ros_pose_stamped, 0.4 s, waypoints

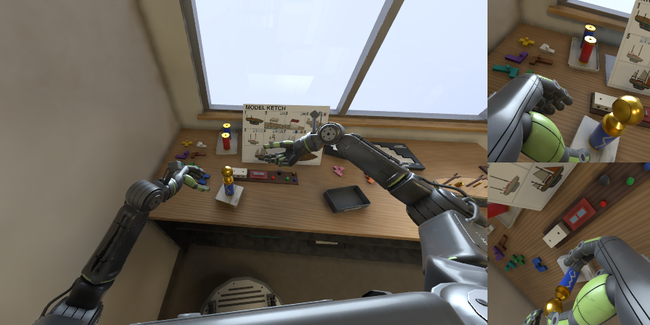R 537 -139 232, 15 98 -16, 23 -19 -96, 66, tips 15 7 125, 24 87 125, 6 88 125, -10 40 66, -21 39 60. L 473 106 172, 16 -68 -71, -95 -30 7, 63, tips 15 -8 125, 21 -86 126, 4 -86 125, -12 -87 122, -28 -89 109. Base. Head -5 48. Camera 101 -9 669, 67 -6 -74, -9 -100 0
right_pose: {position: {x: 0.5369, y: -0.1393, z: 0.2323}, orientation: {x: -0.761, y: -0.040, z: -0.129, w: 0.635}}
right_gripper: {position: 0.0656}
right_thumb: {thumb_x: 0.0150, thumb_y: 0.0066, thumb_z: 0.1245}
right_index: {index_x: 0.0236, index_y: 0.0870, index_z: 0.1254}
right_middle: {middle_x: 0.0060, middle_y: 0.0875, middle_z: 0.1254}
right_ring: {ring_x: -0.0096, ring_y: 0.0402, ring_z: 0.0662}
right_little: {little_x: -0.0215, little_y: 0.0392, little_z: 0.0601}
left_pose: {position: {x: 0.4727, y: 0.1058, z: 0.1718}, orientation: {x: 0.755, y: -0.534, z: 0.286, w: 0.251}}
left_gripper: {position: 0.0635}
left_thumb: {thumb_x: 0.0151, thumb_y: -0.0075, thumb_z: 0.1246}
left_index: {index_x: 0.0207, index_y: -0.0858, index_z: 0.1258}
left_middle: {middle_x: 0.0041, middle_y: -0.0861, middle_z: 0.1251}
left_ring: {ring_x: -0.0125, ring_y: -0.0869, ring_z: 0.1217}
left_little: {little_x: -0.0276, little_y: -0.0892, little_z: 0.1092}
base: {forward: 0.0000, left: 0.0000, turn_left: 0.000}
head: {pan: -0.092, tilt: 0.833}

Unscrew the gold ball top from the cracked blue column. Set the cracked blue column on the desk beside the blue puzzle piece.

right_pose: {position: {x: 0.5253, y: -0.0479, z: 0.2323}, orientation: {x: -0.893, y: 0.013, z: 0.010, w: 0.450}}
right_gripper: {position: 0.0658}
right_thumb: {thumb_x: 0.0151, thumb_y: 0.0065, thumb_z: 0.1245}
right_index: {index_x: 0.0234, index_y: 0.0872, index_z: 0.1254}
right_middle: {middle_x: 0.0060, middle_y: 0.0872, middle_z: 0.1254}
right_ring: {ring_x: -0.0098, ring_y: 0.0400, ring_z: 0.0661}
right_little: {little_x: -0.0213, little_y: 0.0391, little_z: 0.0597}
left_pose: {position: {x: 0.4860, y: 0.0985, z: 0.1538}, orientation: {x: 0.717, y: -0.558, z: 0.316, w: 0.273}}
left_gripper: {position: 0.0634}
left_thumb: {thumb_x: 0.0152, thumb_y: -0.0072, thumb_z: 0.1246}
left_index: {index_x: 0.0207, index_y: -0.0860, index_z: 0.1258}
left_middle: {middle_x: 0.0041, middle_y: -0.0858, middle_z: 0.1251}
left_ring: {ring_x: -0.0125, ring_y: -0.0873, ring_z: 0.1216}
left_little: {little_x: -0.0276, little_y: -0.0893, little_z: 0.1093}
base: {forward: -0.0002, left: -0.0001, turn_left: 0.000}
